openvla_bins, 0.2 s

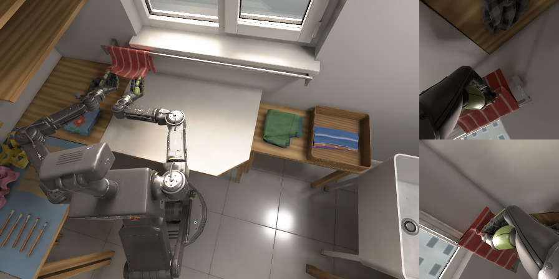R -376 -329 1123, 20 -98 -2, 15 1 99, 0, tips 17 40 125, 25 49 125, 4 46 125, -13 47 122, -28 49 109. L -561 -375 1159, 21 -98 0, -16 -3 -99, 0, tips 13 -39 125, 20 -47 124, 4 -47 125, -13 -47 122, -27 -49 109. Base. Camera 1887, -7 -39 -92

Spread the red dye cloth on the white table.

127 130 122 126 129 128 0 128 128 128 128 128 128 128 128 128 128 128 128 128 128 128 127 131 122 126 126 127 1 128 128 128 128 128 128 128 128 128 128 128 128 128 128 128 128 128 128
